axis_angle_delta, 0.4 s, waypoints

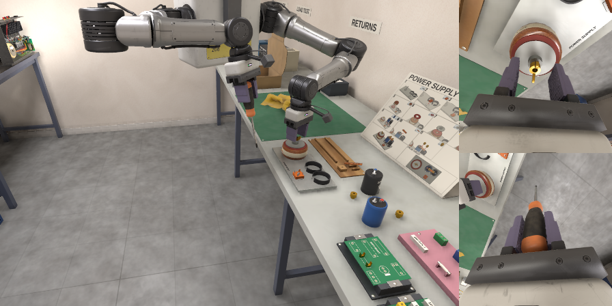R 453 -171 1136, 23 10 -97, 33 -94 -1, 29. L 450 55 946, 0 0 -100, 14 -99 0, 48. Base. Camera 1098 -644 1429, -72 46 -52, 54 84 0

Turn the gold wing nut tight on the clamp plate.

right position: 0.0 0.0 0.0; rotation: 0.40 -0.91 0.08 0.1; gripper: 0.0
left position: 0.0 0.0 0.0; rotation: 0.35 0.63 0.69 0.1; gripper: 0.8
base: 0.0 0.0 0.0
